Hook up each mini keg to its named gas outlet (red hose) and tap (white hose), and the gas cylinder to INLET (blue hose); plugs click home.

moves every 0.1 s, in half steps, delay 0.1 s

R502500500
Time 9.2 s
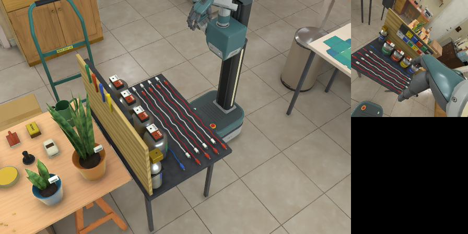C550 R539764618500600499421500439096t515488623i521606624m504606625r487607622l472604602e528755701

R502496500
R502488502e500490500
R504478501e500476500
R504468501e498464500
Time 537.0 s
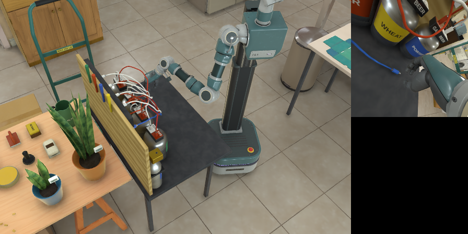C550 R466894626497599513406502466022t515528625i524565625m507565625r490540566l478539559e552855582

R492554487492480501500e497510531
hold
hold
hold
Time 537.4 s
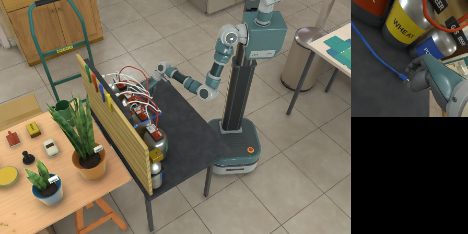C550 R464903623496600508411500455022t515528625i524565625m507565625r490540566l478539559e552856586

hold
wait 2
R500500498
hold
hold
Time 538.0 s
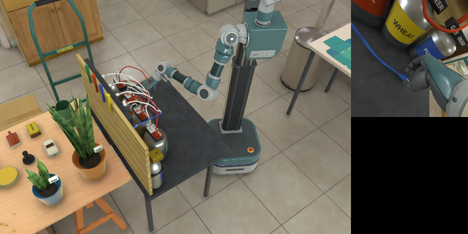C550 R464903623496600508411500455022t515528625i524565625m507565625r490540566l478539559e552856586

hold
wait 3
R500512500500506500500
R500528498500512500500
R501536496500510500500
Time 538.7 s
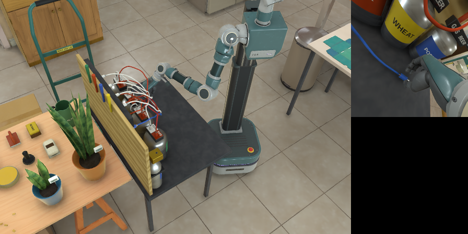C550 R464906623496600508409500459022t515528625i524565625m507565625r490540566l478539559e552856585

R504532497
R504520499500502500500
hold
hold
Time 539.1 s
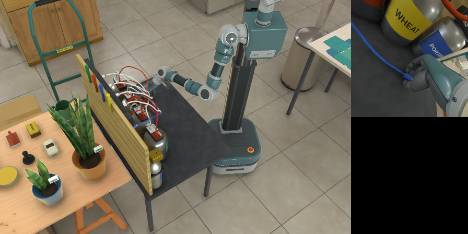C550 R464911622496600508408500461022t515528625i524565625m507565625r490540566l478539559e553856585

R502506502t500503500i500498500m500498500
R502510502t500506500i500496500m500495500
R502512502i500496500
Rt500506499i500495500m500495500
Rt500507499i500495500m500495500
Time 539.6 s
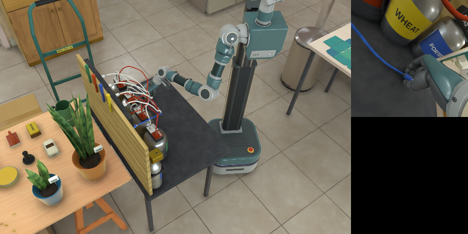C550 R464910623497600508408500461016t515530625i524562625m507561625r490540566l478539559e553856585

Rt500503499i500495500m499500500
Rt501508498i499498499m499497499
Rt502521493i498493497m499491496r500500498l501500498
Rt504533487i497488495m499486493r500500497
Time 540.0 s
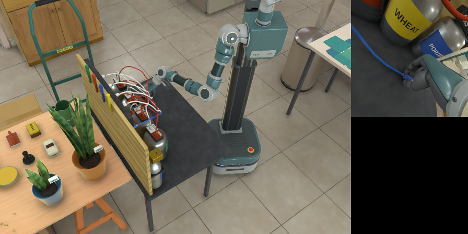C550 R464911622497600508408500461014t515530625i524559625m506559625r490540566l478539559e553856585

Rt504536484i498485494m499485492r500500497l501500497
Rt504534485i498485494r500500497
Rr500500497l501500498
Rr500500497l500500498
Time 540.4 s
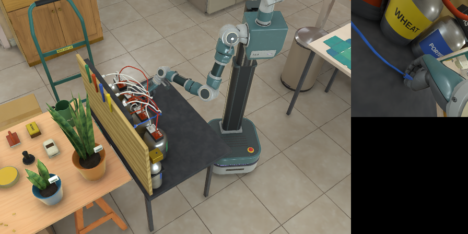C550 R464911623496600508408500461011t515532624i524558625m505558625r490540563l479540556e553856585

R504510499t504532486i497486494r500500497l500500498
R502504500t503529488i497488495m501487493l500500498
R498496502t503527489m501488494r500501497l500501498
R499484504t503526490i499489496l500501498e491496495
R500476502t502524491i499489496m500489495
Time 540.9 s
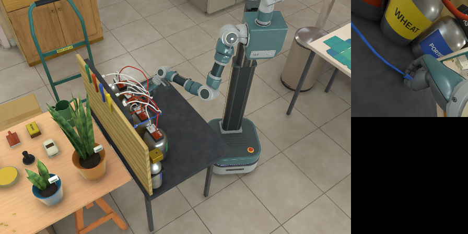C550 R463911623497600508408500461011t515533624i523559625m506558625r490540559l479540553e553856585

R504480499r500501499l500501499
Rt502523491i498490496l500501499
Rt502523492m499489495r500501499
hold
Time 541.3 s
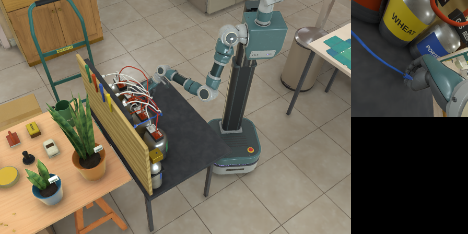C550 R463907623496600508408500461011t515533624i523559625m507559625r490541557l478542551e552856584

R506494501498500500500t502522492r499502499
R536470499492500503500
R572446495485500508500i498491497
R595438484479500511500e559498465
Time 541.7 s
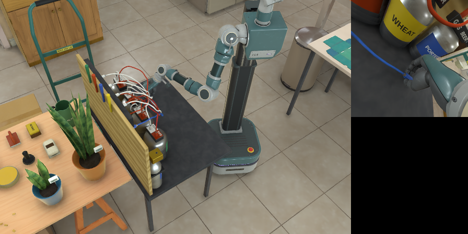C550 R468904622495600504408497461011t515532624i523559625m507559625r490543556l478542551e557856582

R601444472476500512500e562492458
R597452457474500512500e563486452
R591454448473502510500e565480450
R583456437473504506500e562472444
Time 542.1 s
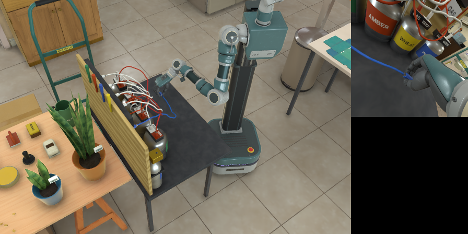C550 R487892615486598488409482463011t515533624i523559625m507559625r490543556l478542551e571853572

R576456428472504504500e551460436
R567456421470504501500e524440417
R560454416469506497500e511426413
R552456413471508492500e503416415
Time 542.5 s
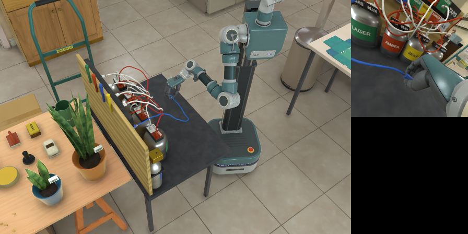C550 R503882599483593469408473471011t515533624i523559625m507559625r490543556l478542551e579842556

R545456408470506490500e502410419
R534454406468506489500e501406429
R528454405466508487500e500398435
R524454405466510487500e507394442
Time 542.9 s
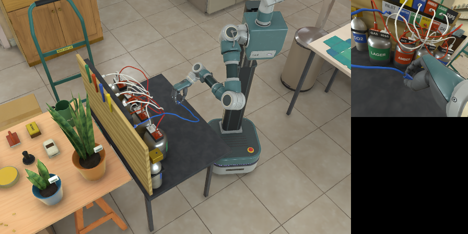C550 R511873578487586450405475482011t515533624i523559625m507559625r490543556l478542551e580821540

R520454404466510489500e519394453
R515452403464512491500e533396465
R511452401465514493500e542396473
R507452402465516493500e550404484
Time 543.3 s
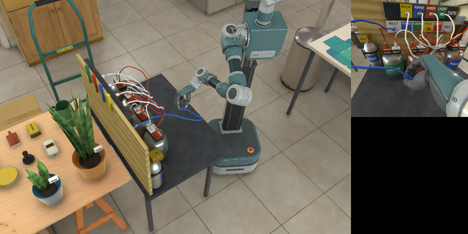C550 R515864559488574434403479494011t515533624i523559625m507559625r490543556l478542551e584805533

R503450402465518495500e554408494
R498450405467520497500e551412500
R494452408467524499500e548420507
R491454414470526501500e546430511
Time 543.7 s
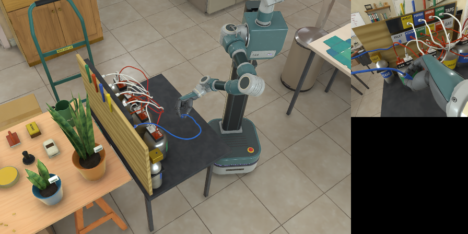C550 R515853538481556419402483511011t515533624i523559625m507559625r490543556l478542551e595785532

R491456416470528501500
R488460421472530500500
R485462425472530500500e516458510
R477464431474530500500e499462504
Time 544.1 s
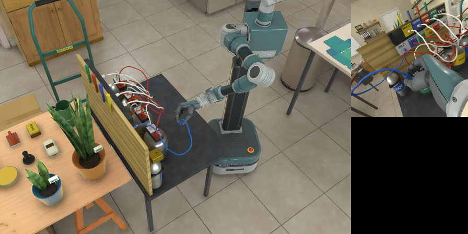C550 R511843517462536415408488536011t514533624i523559625m507559625r490543556l478542551e604770535

R470470434474530500500e479470497
R457476432474528500500e460484490
R452484435474524500500e447496486
R465490459482516501500e462502490
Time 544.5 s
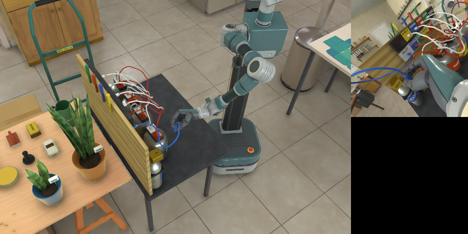C550 R503836502445520419417497556011t514533624i523559625m507559625r490543556l478542551e597765533

Re479500495
hold
hold
hold
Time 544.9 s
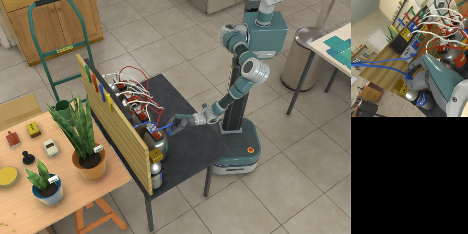C550 R500835499441515421420500560011t514533624i523559625m507559625r490543556l478542551e595765533

hold
hold
R503500504
hold
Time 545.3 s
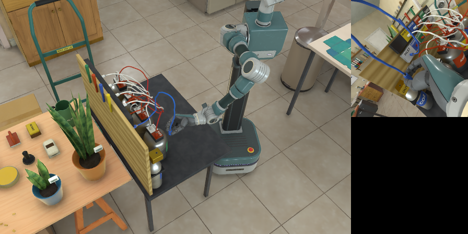C550 R500836499441516421420500560011t515533624i523559625m507559625r490543556l478542551e595765533

R503500504
hold
hold
hold
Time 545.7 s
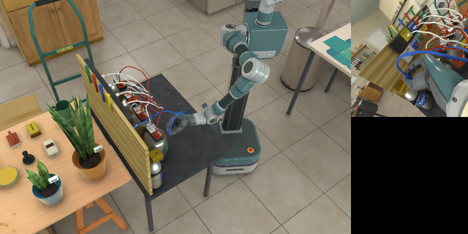C550 R500836499441516421420500560011t515533624i523559625m507559625r490543556l478542551e595766533

Rt502521493i500491497m498488494
hold
hold
hold
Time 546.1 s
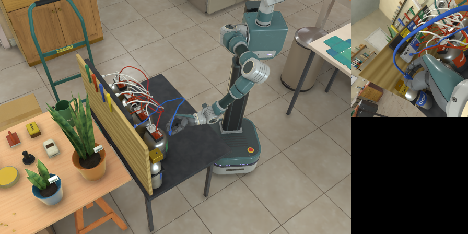C550 R500836499441516421420500560011t515532624i524559625m505558625r490543556l478542551e595766533

hold
Rt502519494i498493498m501490496
Rt501515495i498495498m501492496
hold
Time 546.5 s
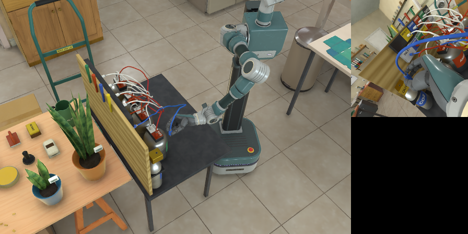C550 R500836499441516421420500560011t515532624i524559625m506559625r490543556l478542551e595765533

Ri499494498
hold
Rt500509498i500498500m499492497
Rt501503500i500499500m500500501
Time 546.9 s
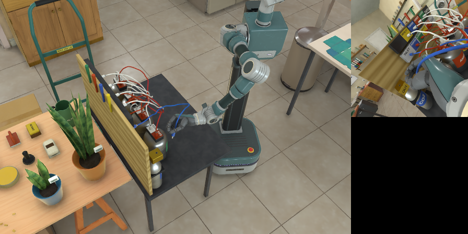C550 R500836499441516421420500560000t515544621i523554624m506552622r490543556l478542551e595765533

Rt501505498i499497499m500499500
Rt499496503i501499502m501501503r500497510l501497509
Rt499496503m500499503
Rt499498503i501497501m500498502
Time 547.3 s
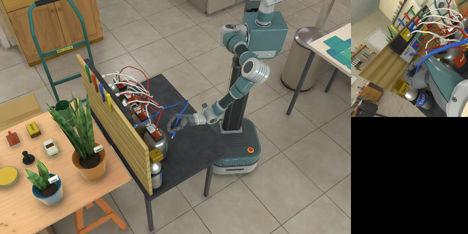C550 R500836499441516421420500560000t515542623i524554625m506553625r490541561l479539556e595766533

Rt500501500i500498499m500499500
Rt501510497i498493498m500495498r500500499l500501499
Rt502517493i497491497m499491496r500500497l501500497
Rt502519492i497490496m499491495l501500497
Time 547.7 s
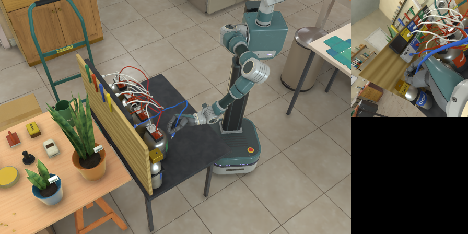C550 R500836499441516421420500560000t515542624i524551625m506551625r490540565l479539560e595766533

Rt501509497i499495498m500496498r500500497l501501497
Rt501502499i500498499m500499499r500500497l501501497
hold
Ri500499499m500499499r500501498l500501498
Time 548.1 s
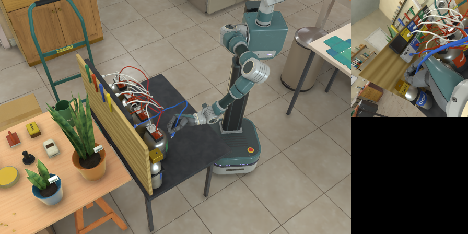C550 R500836499441516421420500560000t515542624i524550625m506550625r490540561l479540555e595766533

hold
Rr500501500
Ri499498499m500498499l500500501
hold
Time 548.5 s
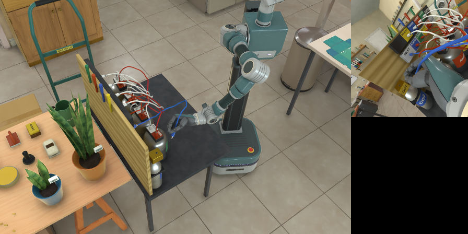C550 R500836499441516421420500560000t515543624i524551625m506551625r490541560l479541554e595766533

Ri499497500
hold
hold
hold
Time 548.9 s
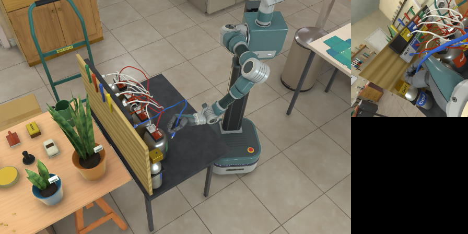C550 R500836499441516421420500560000t515542624i524550626m506551625r490541560l478541555e595766533

hold
hold
hold
hold
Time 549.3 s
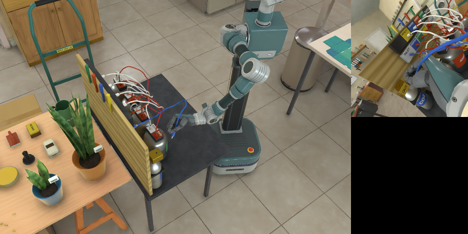C550 R500836499441516421420500560000t515542624i524550626m506551625r490541560l478541555e595766533

hold
hold
hold
hold
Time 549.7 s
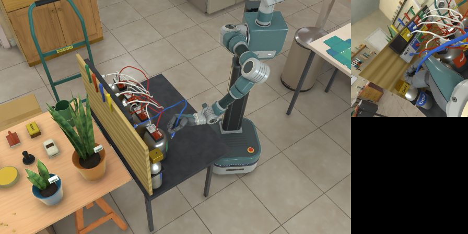C550 R500836499441516421420500560000t515542624i524550626m506551625r490541560l478541555e595766533

R518502528510492498500
R534506553520482499500
R532506554518482499500
R516504528
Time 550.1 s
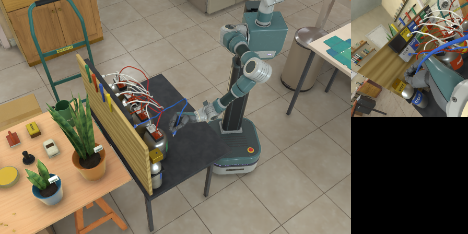C550 R504837505447523418416496553000t515542624i524550626m506551625r490541560l478541555e600765534

R503502506502498500500
hold
hold
hold
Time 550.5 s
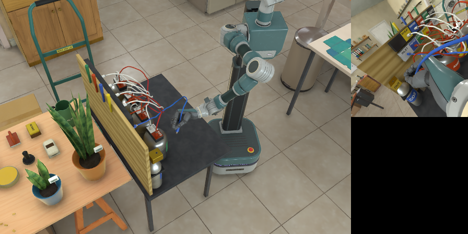C550 R505838507449525418414495551000t515542624i524550626m506551625r490541560l478541555e600766534

hold
hold
hold
hold
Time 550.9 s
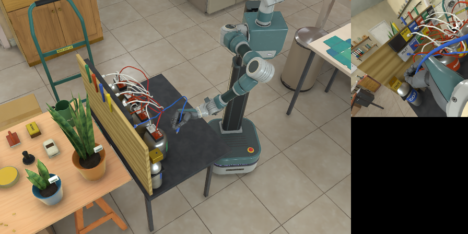C550 R505838507449525418414495551000t515542624i524550626m506551625r490541560l478541555e600766534

hold
hold
hold
hold
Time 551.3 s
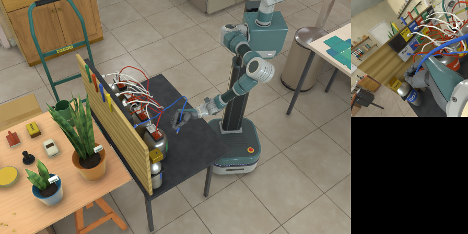C550 R505838507449525418414495551000t515542624i524550626m506551625r490541560l478541555e600766534

hold
hold
R512508526508490501500
R522518549516480502500
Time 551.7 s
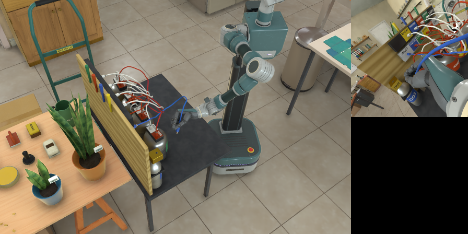C550 R505838507449525417414495551000t515542624i524550626m506551625r490541560l478541555e601766534

R526524563520476501500
R523524561522478501500e499524496
R520526562522478501500e491528493
R518528564522478501500e485536492
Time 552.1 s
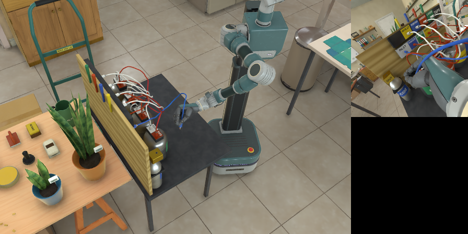C550 R511843519463538415407488535000t515542624i524550626m506551625r490541560l478541555e602772534

R515530569522478499500e480544491
R513532571522478501500e470550488
R511534571522480501500e468556491
R509536571522482501500e465568497
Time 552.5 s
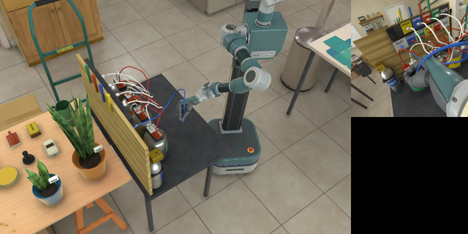C550 R514851533476551418403483517000t515542624i524550626m506551625r490541560l478541555e596783532

R509538571520482501500e465574499
R507540572518482501500e466586505
R507538572517484504500e472590512
R505540570517484504500
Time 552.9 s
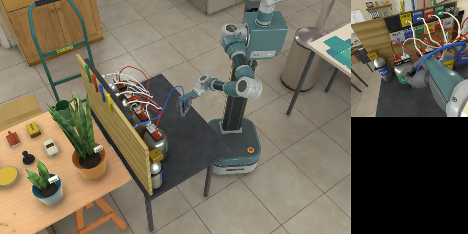C550 R515859548486563423402481502000t515542624i524550626m506551625r490541560l478541555e590800533

R505542570516486502500
R503542570514488502500
R501542571514490502500e490590542
R499540571516494502500e495582545
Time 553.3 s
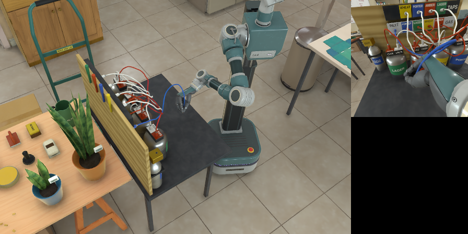C550 R516869563492571430402480491000t515542624i524550626m506551625r490541560l478541555e586820540

R496540569516496500500e497574545
R494540570516500498500e495568547
R490540570516502498500e495562549
R490540570516502500500t501507498i499496498m500497498r500500501e497558549
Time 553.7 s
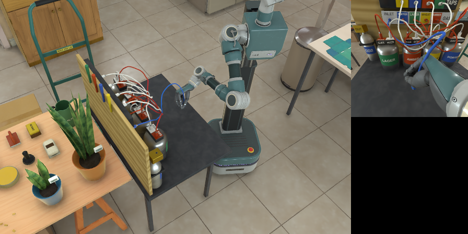C550 R515877578494578438403482487000t515542624i524550626m506551625r490541560l478541555e586834550

R490540570516502500500t502515495i498493497m499493497r500501500e498554551
R492538566514502498500t502521491i497490495m499490495r500501498l501500498e497546549
R494522541510502498500l500501498e499528531
R498508516m499491495r500501497l500501498
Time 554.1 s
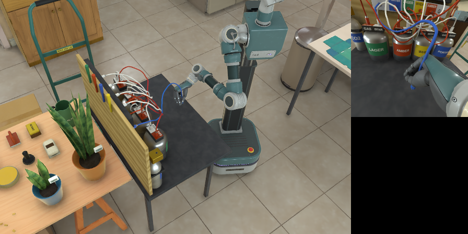C550 R512886592494584447402485486000t515544623i524549625m507550625r490542559l479541554e585844559

Rt502518492l500501498
Rr500501498
hold
Rl500500499
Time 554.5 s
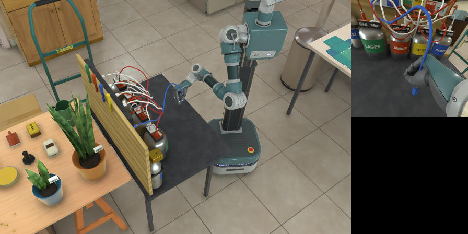C550 R512886593494585448402485486000t515545623i524550625m506549625r490543557l478542552e585844559

hold
hold
hold
hold
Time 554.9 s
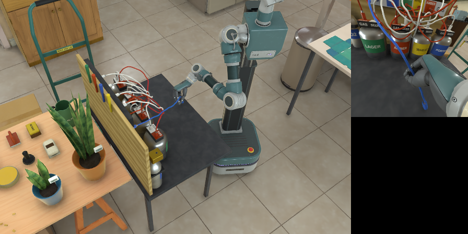C550 R512886593494585448402485486000t515545623i524550625m506549625r490543556l478542551e585844559

hold
hold
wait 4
R485512506508496497500e474502500
R469526509517490491500e451504499
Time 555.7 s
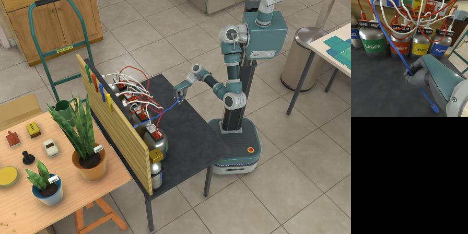C550 R512886593494585448402485486000t515545623i524550625m506549625r490543556l478542551e584844559

R459534510521488489500e453508507
R463534512523488488500e468514515
R468532513523490492500
R468532515524490496500
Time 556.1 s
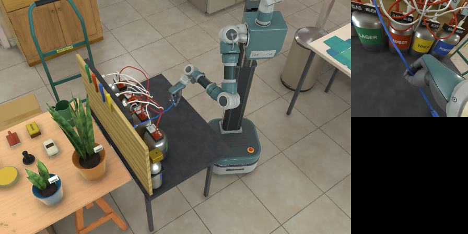C550 R504894595505592461403495476000t515545623i524550625m506549625r490543556l478542551e576847562

R470532515522490501500
R472534518523492503500
R477534520523492507500i497490496
R477532520524492509500
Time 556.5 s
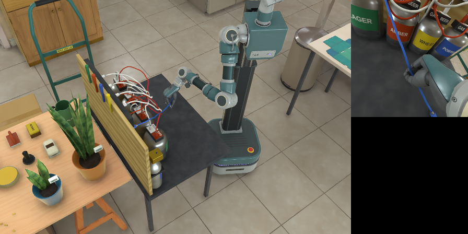C550 R498901599507597478405500469000t515545623i524550625m506549625r490543556l478542551e575850566

R479532519524492509500e502508512
R478530517524492509500e500506510
R488520512515494506500i496491496
hold
